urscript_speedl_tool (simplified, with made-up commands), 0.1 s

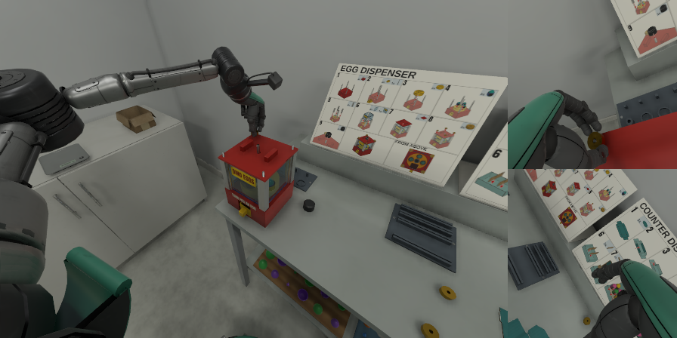R 569 222 97, -1 100 0, 16 1 99, 96, tips 15 -12 123, 24 106 124, 6 106 126, -10 41 66, -22 39 60. L -9 283 521, -2 100 -3, -39 -4 -92, 20, tips 19 -29 124, 23 -63 125, 6 -65 124, -9 -40 57, -22 -41 52. Base. Head 25 34. Camera 1308, -3 65 76, 100 5 0

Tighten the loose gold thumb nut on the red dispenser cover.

right: speedl(in_tool([0.000, 0.000, 0.000, 0.00, 0.00, 0.00]), a=5)
right: rq_move(1)
right: set_thumb([0.000, 0.000, 0.000])
right: set_index([0.000, 0.000, 0.000])
right: set_middle([0.000, 0.000, 0.000])
right: set_ring([0.000, 0.000, 0.000])
right: set_little([0.000, 0.000, 0.000])
left: speedl(in_tool([-0.004, 0.004, 0.001, -0.04, 0.05, -2.11]), a=5)
left: rq_move(202)
left: set_thumb([-0.007, -0.016, -0.001])
left: set_index([0.000, -0.030, 0.000])
left: set_middle([0.000, -0.026, 0.001])
left: set_ring([0.000, 0.000, 0.000])
left: set_little([0.000, 0.000, 0.000])
set_base([0.000, 0.000, 0.00])
set_head([0.00, 0.00])
